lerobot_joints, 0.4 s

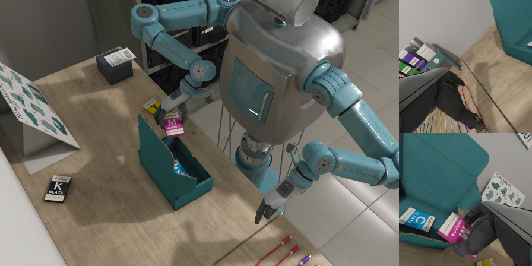R joints 97 25 -100 129 51 -101 127, 412 -75 139, 6 8 -99, 93 -37 3, 55, tips 15 11 125, 21 81 126, 4 82 125. L joints -9 71 26 134 62 -80 35, 390 382 174, 0 0 -100, -100 0 0, 62, tips 15 6 125, 15 -99 125, 6 -44 74. Torso joints 347. Base. Camera 919 648 1169, -42 -48 -77, -79 61 5
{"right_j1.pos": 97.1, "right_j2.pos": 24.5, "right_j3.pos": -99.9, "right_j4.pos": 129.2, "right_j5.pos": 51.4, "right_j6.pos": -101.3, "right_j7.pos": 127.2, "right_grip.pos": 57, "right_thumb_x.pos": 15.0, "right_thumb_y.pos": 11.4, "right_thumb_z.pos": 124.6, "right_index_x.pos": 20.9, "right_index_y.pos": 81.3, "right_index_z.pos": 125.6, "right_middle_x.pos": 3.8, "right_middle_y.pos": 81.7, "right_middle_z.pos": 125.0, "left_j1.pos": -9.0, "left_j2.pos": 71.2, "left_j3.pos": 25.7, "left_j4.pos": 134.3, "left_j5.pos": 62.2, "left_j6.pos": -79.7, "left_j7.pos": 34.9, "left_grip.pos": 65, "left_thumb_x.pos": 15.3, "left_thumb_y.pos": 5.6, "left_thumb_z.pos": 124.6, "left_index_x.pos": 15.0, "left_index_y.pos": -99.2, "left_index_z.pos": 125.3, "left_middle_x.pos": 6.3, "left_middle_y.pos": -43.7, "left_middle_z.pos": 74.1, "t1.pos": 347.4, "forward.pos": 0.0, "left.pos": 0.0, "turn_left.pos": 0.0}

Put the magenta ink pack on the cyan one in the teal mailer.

{"right_j1.pos": 94.7, "right_j2.pos": 14.3, "right_j3.pos": -99.5, "right_j4.pos": 113.0, "right_j5.pos": 47.1, "right_j6.pos": -88.5, "right_j7.pos": 111.6, "right_grip.pos": 42, "right_thumb_x.pos": 16.0, "right_thumb_y.pos": 22.2, "right_thumb_z.pos": 123.9, "right_index_x.pos": 20.6, "right_index_y.pos": 74.0, "right_index_z.pos": 124.9, "right_middle_x.pos": 3.9, "right_middle_y.pos": 78.2, "right_middle_z.pos": 124.4, "left_j1.pos": -9.2, "left_j2.pos": 71.1, "left_j3.pos": 25.5, "left_j4.pos": 134.3, "left_j5.pos": 61.9, "left_j6.pos": -79.5, "left_j7.pos": 34.8, "left_grip.pos": 64, "left_thumb_x.pos": 15.6, "left_thumb_y.pos": 4.7, "left_thumb_z.pos": 124.7, "left_index_x.pos": 15.1, "left_index_y.pos": -99.2, "left_index_z.pos": 125.3, "left_middle_x.pos": 6.3, "left_middle_y.pos": -43.7, "left_middle_z.pos": 74.0, "t1.pos": 349.0, "forward.pos": 0.0, "left.pos": 0.0, "turn_left.pos": 0.0}
